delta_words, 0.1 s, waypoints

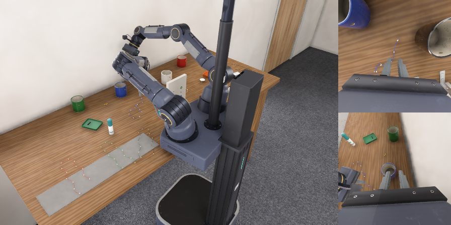R -284 818 1586, -50 74 -45, -67 0 74, 23. L -159 961 1453, -1 100 2, 93 1 37, 18. Base. Camera 1011, 1 61 80, 100 -1 0

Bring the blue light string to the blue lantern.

R right 0 L left 3 down 22 near 5 cw 9 B500501500
